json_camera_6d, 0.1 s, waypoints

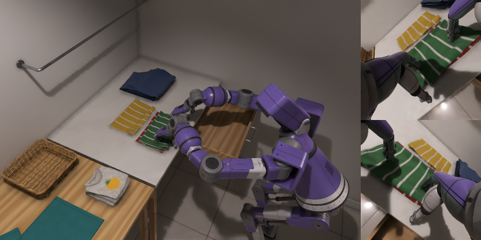R -2 20 1695, 7 76 64, -95 -14 27, 90, tips 15 -6 125, 21 99 126, 4 99 125, -13 100 121. L -74 121 1583, 7 76 64, 84 31 -46, 90, tips 14 6 124, 21 -99 125, 4 -99 125, -12 -99 122. Base. Camera 2032, 5 -72 -69
{"right": {"position": [-0.002, 0.020, 1.695], "rotation": [-0.293, 0.632, -0.717, -0.953, -0.138, 0.268], "gripper": 0.090, "thumb": [0.015, -0.006, 0.125], "index": [0.021, 0.099, 0.126], "middle": [0.004, 0.099, 0.125], "ring": [-0.013, 0.100, 0.121]}, "left": {"position": [-0.074, 0.121, 1.583], "rotation": [0.545, -0.572, 0.614, 0.835, 0.305, -0.457], "gripper": 0.090, "thumb": [0.014, 0.006, 0.124], "index": [0.021, -0.099, 0.125], "middle": [0.004, -0.099, 0.125], "ring": [-0.012, -0.099, 0.122]}, "base": [0.000, 0.000, 0.000]}

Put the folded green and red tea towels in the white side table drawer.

{"right": {"position": [-0.002, 0.021, 1.696], "rotation": [-0.288, 0.635, -0.717, -0.956, -0.141, 0.258], "gripper": 0.090, "thumb": [0.015, -0.005, 0.125], "index": [0.021, 0.099, 0.126], "middle": [0.004, 0.099, 0.125], "ring": [-0.013, 0.100, 0.121]}, "left": {"position": [-0.074, 0.122, 1.584], "rotation": [0.538, -0.575, 0.616, 0.840, 0.301, -0.451], "gripper": 0.090, "thumb": [0.015, 0.005, 0.124], "index": [0.021, -0.099, 0.125], "middle": [0.004, -0.099, 0.125], "ring": [-0.012, -0.099, 0.122]}, "base": [0.000, 0.000, 0.000]}
